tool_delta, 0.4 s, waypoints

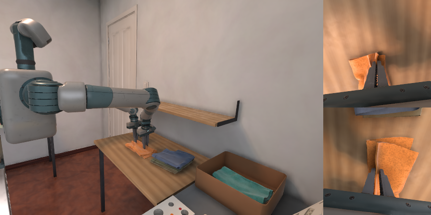R -103 535 1154, 0 98 19, -76 12 -63, 14. L -190 528 1243, 12 99 -6, 77 -5 63, 3. Base. Camera 564, 1 19 98, 100 -4 0

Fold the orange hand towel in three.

R507499499500500500500 L500500500500500500501 B500500500
